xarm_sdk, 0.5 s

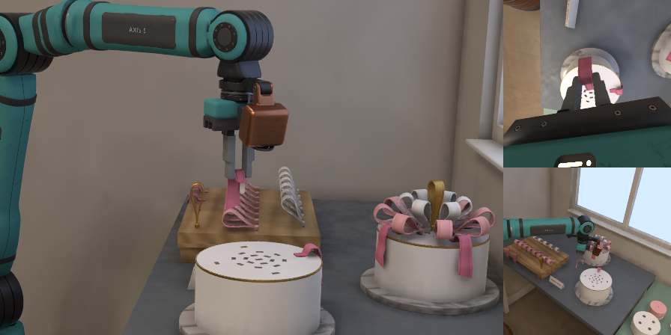R 469 -557 235, 0 0 -100, 99 12 0, 20. Base. Camera 38 -1865 521, 32 93 -20, 95 -32 3
arm.set_servo_cartesian([468.6, -557.0, 234.6, 179.7, 0.0, 97.1])
arm.set_gripper_position(156)
base.move(0.0, 0.0, 0.0)

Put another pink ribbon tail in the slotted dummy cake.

arm.set_servo_cartesian([466.7, -583.5, 209.1, 179.8, -0.1, 91.6])
arm.set_gripper_position(136)
base.move(0.1, 0.0, 0.0)
